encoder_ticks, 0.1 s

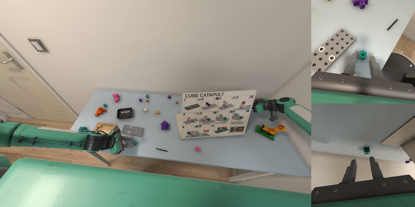R joints 54 57 -70 47 133 -53 98, 706 -569 848, 51 50 -70, -70 72 0, 32. L joints 63 68 -118 130 9 -22 -138, 362 182 823, 33 -61 -72, -89 -45 -3, 32. Torso joints 694. Base. Head 6 50. Camera 131 7 1480, 64 7 -77, 11 -99 0
2668,2701,1253,2582,3560,1450,3160,32,2760,2823,709,3532,2148,1803,475,32,694,0,0,2048,2118,2617

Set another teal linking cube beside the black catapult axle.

2670,2670,1231,2556,3574,1470,3146,32,2758,2822,710,3531,2146,1803,476,32,694,0,0,2048,2118,2617
